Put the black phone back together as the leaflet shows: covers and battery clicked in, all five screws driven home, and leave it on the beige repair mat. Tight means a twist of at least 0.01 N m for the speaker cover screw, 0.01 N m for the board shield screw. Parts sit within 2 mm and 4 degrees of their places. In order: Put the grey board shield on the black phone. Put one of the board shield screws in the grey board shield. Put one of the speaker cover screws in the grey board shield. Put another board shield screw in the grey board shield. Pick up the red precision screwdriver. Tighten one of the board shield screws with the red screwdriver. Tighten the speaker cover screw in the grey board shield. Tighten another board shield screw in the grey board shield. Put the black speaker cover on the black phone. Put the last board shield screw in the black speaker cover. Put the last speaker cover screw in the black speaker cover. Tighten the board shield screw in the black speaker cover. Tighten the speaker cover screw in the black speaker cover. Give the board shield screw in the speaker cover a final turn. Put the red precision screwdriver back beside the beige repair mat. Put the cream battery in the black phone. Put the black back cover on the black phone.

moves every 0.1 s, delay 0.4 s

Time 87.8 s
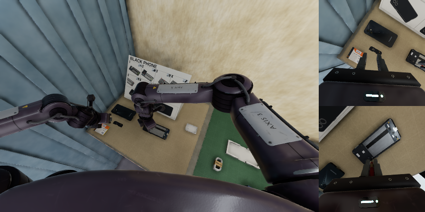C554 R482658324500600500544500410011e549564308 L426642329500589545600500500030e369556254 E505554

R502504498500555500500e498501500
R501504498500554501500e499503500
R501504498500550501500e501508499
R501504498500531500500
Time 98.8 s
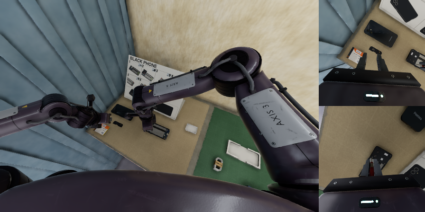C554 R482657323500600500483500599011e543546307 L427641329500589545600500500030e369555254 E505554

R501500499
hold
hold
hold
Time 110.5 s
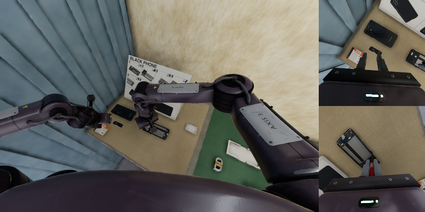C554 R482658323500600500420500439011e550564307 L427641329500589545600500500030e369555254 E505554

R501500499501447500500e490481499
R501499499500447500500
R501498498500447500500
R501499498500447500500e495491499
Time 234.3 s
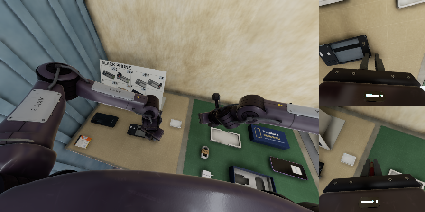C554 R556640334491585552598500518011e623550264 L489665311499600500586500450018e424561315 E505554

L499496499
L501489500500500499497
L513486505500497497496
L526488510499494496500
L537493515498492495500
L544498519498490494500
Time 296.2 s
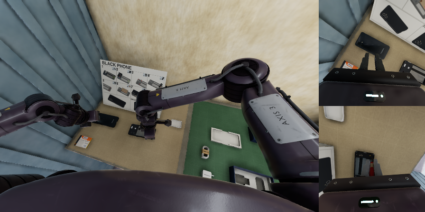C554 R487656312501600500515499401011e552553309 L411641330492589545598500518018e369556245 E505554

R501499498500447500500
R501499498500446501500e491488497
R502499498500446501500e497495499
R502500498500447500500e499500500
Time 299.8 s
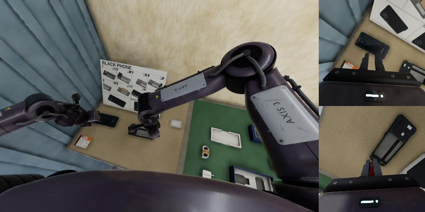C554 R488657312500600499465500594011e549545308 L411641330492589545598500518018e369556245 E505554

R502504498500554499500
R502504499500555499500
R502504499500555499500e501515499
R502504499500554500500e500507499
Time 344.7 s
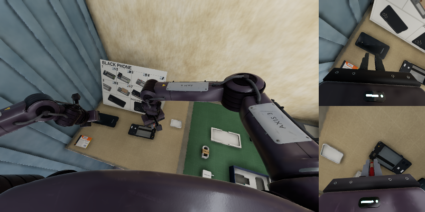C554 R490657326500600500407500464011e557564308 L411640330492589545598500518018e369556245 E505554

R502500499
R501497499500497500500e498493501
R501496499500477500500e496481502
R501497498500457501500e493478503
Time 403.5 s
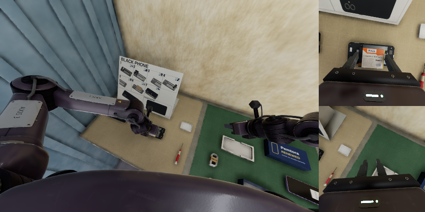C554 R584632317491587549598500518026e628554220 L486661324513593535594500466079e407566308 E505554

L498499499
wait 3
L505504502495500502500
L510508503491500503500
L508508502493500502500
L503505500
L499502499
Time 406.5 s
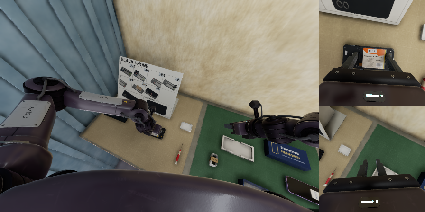C554 R584632317491587549598500518026e628554220 L489665326512594532594500466084e412569310 E505554

L499493499500500500460
L499495500500500500460
L499498500500500499460
hold
L499499499500500500460
L499500499500500500460
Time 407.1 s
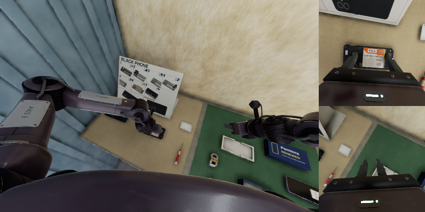C554 R584632317491587549598500518026e628554220 L489664326512594532594500466084e412568310 E505554

L500500500500500500473
hold
hold
L499501500
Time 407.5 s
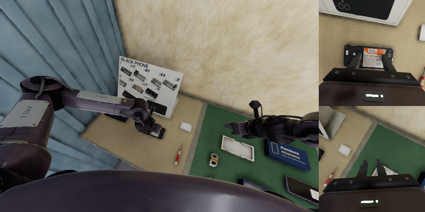C554 R584632317491587549598500518026e629554220 L489664326512594532594500466053e411568309 E505554

L499503500
L500504500
L500504500
L499504499
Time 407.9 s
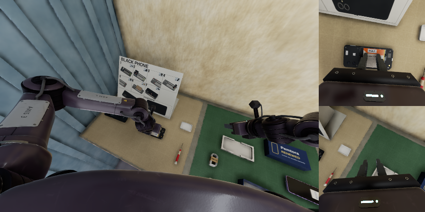C554 R584632317491587549598500518026e628554220 L489664326512594532594500466026e411568309 E505554

L498505499
L498505499
L498505499500500500500
hold
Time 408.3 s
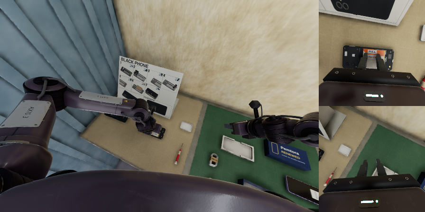C554 R584632317491587549598500518026e629554220 L489665327512594532594500466026e412569310 E505554

hold
L498498499
L497491500499499500540
L489484504498493499540e492489499
L478482507496486498540e484487495
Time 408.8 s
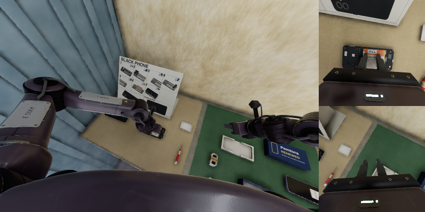C554 R584632317491587549598500518026e629554221 L489665327512594533594500466026e412569310 E505554

L465486512494477497540e476489490
L456491517492471496540
L454494520492469496538
L454495519493468497500
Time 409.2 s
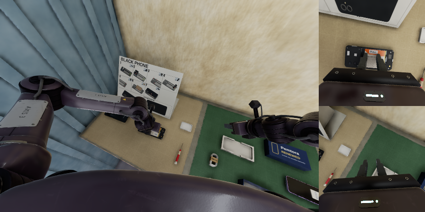C554 R584632317491587549598500518026e628554220 L487662327511594531595499470031e410567309 E505554

L453494519493468498500
L454494519494468499500
L454494519495467500500
L454494518495467501500
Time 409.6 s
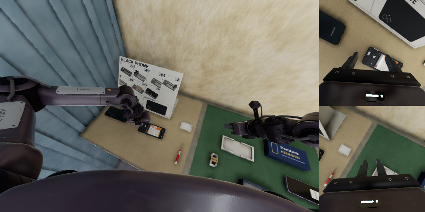C554 R584632317491587549598500518026e629554220 L470657335505597524599492511089e399563303 E505554

L454493519496468501500
L455493518496469501500e498494499
L464495514497475502500e501493502
L474496510499482502500e503493504
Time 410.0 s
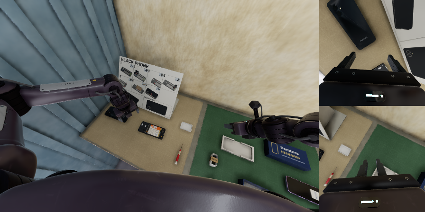C554 R584632317491587549598500518026e629554220 L449655344497599515581493559098e392562297 E505554

L485497506500489502500e503496503
L492497503500494501500e503496503
L496499500
hold
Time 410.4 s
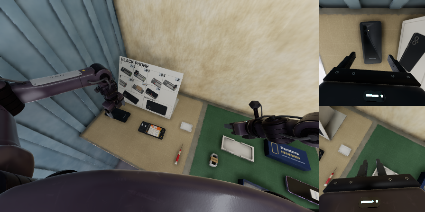C554 R584632317491587549598500518026e629554220 L431653351491599506547499589098e390559296 E505554

hold
hold
hold
hold
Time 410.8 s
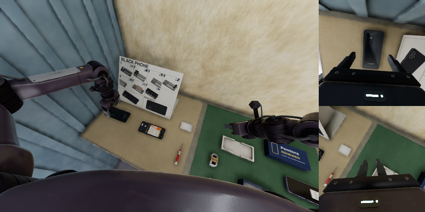C554 R584632316491587549598500518026e629554220 L426652353489599505536500593098e391557297 E505554

L501500499
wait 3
L500507499500500500487
L500516499
L500524500
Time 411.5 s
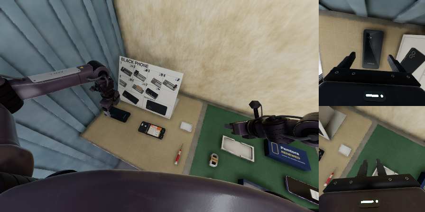C554 R584632317491587549598500518026e629554220 L426652353489599505536500593098e391558297 E505554

L500528500
L500524499
L500517499
L500510499
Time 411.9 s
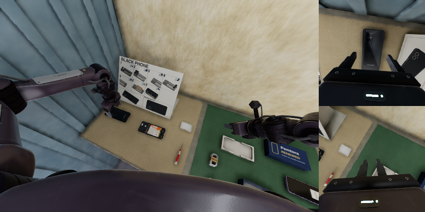C554 R584632317491587549598500518026e629554220 L427657354488599504536500593086e391559297 E505554

L500504499
L500502499
hold
hold
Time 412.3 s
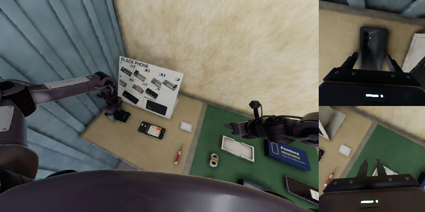C554 R584632316491587549598500518026e629554220 L427666353488599504536500593085e394564299 E505554

L499498499
L499497499500501500486
hold
L500499499500500500500
L500499499
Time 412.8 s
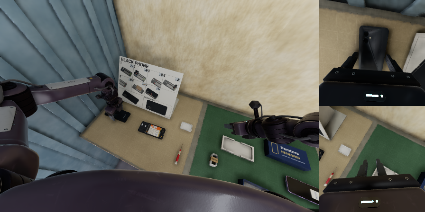C554 R584632317491587549598500518026e629554220 L427668354488599505536500593085e394564299 E505554

hold
hold
L500498499
L500492499500500500493
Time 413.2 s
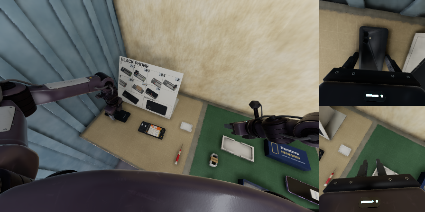C554 R584632317491587549598500518026e629554220 L427667354488599504537500593076e394564299 E505554

L500486498500500500504
L505483493
L513484487
L523490478e502497502
L532497472500499500500e507499506
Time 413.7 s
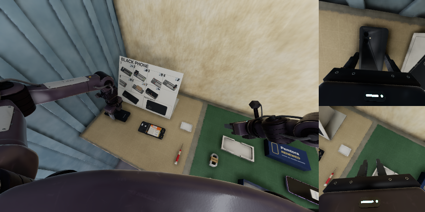C554 R584632316491587549598500518026e629554220 L427665354488599505537500593076e394564299 E505554

L536501469
L536501468e512500510
L536500468e515494513
L536500468e521493516
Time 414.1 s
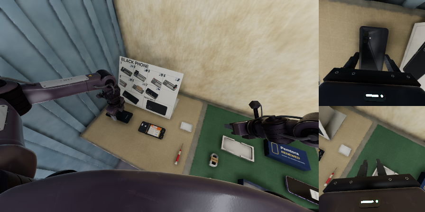C554 R584632317491587549598500518026e629554220 L435660347488599505537500593076e393562298 E505554

L535501468e523496516
L535501468500499500500e527495517
L535501468e531497517
L534500469e532497516
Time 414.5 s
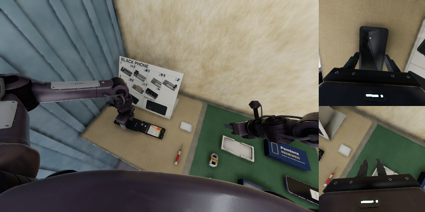C554 R584632317491587549598500518026e629554220 L451660333488599505536500593076e397561302 E505554

L530500472e531495514
L524500478e526499510
L517500483e520503506
L512500487e517498505
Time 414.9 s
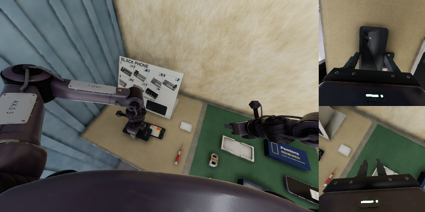C554 R584632317491587549598500518026e629554220 L465661321488599505535500594076e409559310 E505554

L508500492e514494504
L504500495e508494503
Le504497501
hold
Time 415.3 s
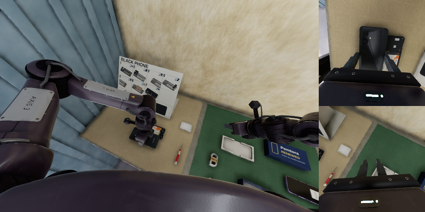C554 R584632317491587549598500518026e628554220 L476661311488599504535500594076e420558314 E505554

hold
hold
hold
hold
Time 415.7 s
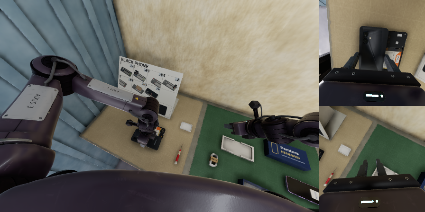C554 R583632317491587549598500518026e628554220 L479661309488599504535500594076e424556316 E505554

hold
hold
hold
L498499500
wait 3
L503501509499499500500
L507502520497499501500
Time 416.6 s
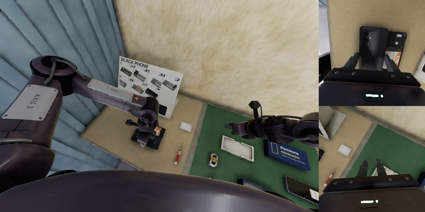C554 R584632317491587549598500518026e628554220 L479661309488599504535500594076e424556316 E505554

L509502525497500501500
L509502525497501501500
L509503523497500501500
L508503520498500501500
L504503513499500500500
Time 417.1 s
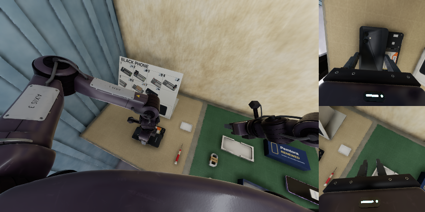C554 R584632317491587549598500518026e629554221 L481662314487599502534503594076e426556316 E505554

L501504506
L500505502500500500500
L499504500
L499502498
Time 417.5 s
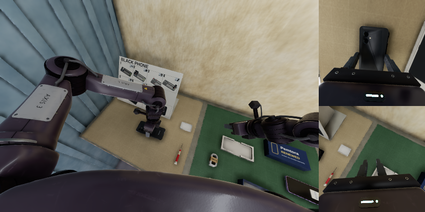C554 R583632316491587549598500518026e628554220 L485663324485599497535508593076e432557317 E505554

L498501497e501498500
L498500496
L498500496
L498500497501500500500
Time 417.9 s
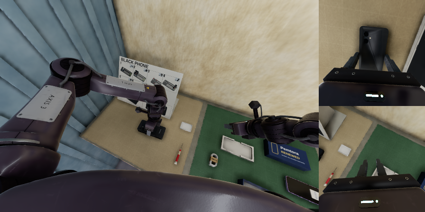C554 R583632316491587549598500518026e628554220 L485665326485599497535508593076e434559317 E505554

L498501498502501499500
L498501498503501499500
L498501498503500500500
L499501499502500500500
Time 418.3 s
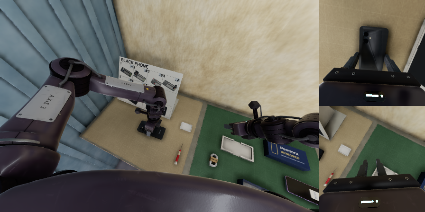C554 R584633316491587549598500518026e628554220 L485666325486599497534508594076e433558317 E505554

L499501499502500500500
L499501499
L499502499
hold
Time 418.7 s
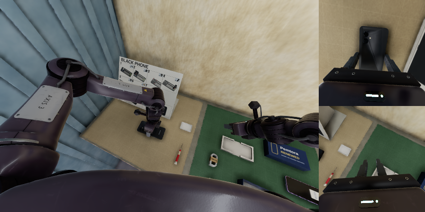C554 R583632316491587549598500518026e628554220 L485666325488599501535503594076e431558317 E505554

L499502499
hold
L499500500500500499514
L499500499500500499504
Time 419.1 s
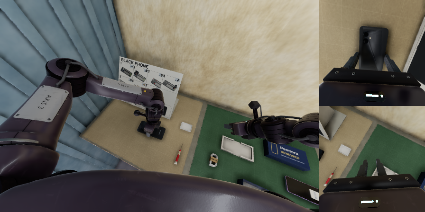C554 R584632317491587549598500518026e628554220 L485667325488599503535501594076e431559317 E505554

hold
hold
hold
hold
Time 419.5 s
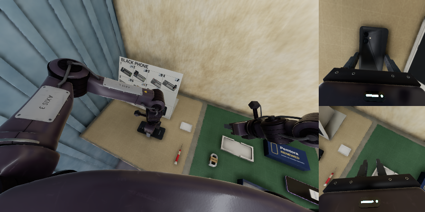C554 R583633317491587549598500518026e628554220 L485667325488599503535501594076e431559317 E505554

hold
hold
L499495500
L499490500500500500460
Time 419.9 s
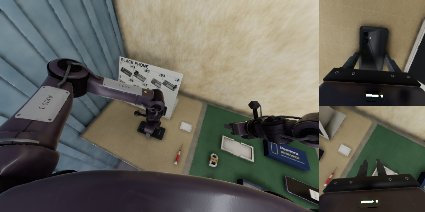C554 R583633317491587549598500518026e628554220 L485667325488599503535501594080e431559317 E505554

L499492499500500500460
L499497499500500500460
hold
L499500499
